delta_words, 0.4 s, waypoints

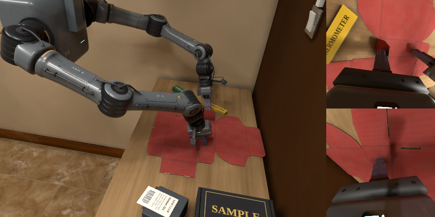R 224 780 875, 40 90 19, -92 37 16, 0. L 259 735 1067, 17 92 -35, -24 -31 -92, 0. Base. Camera 797, 2 57 82, 100 -4 0

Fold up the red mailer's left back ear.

R left 2 down 8 tipaway 0 L left 8 down 32 near 44 tipaway 6 ccw 2 tipright 1 B500500500
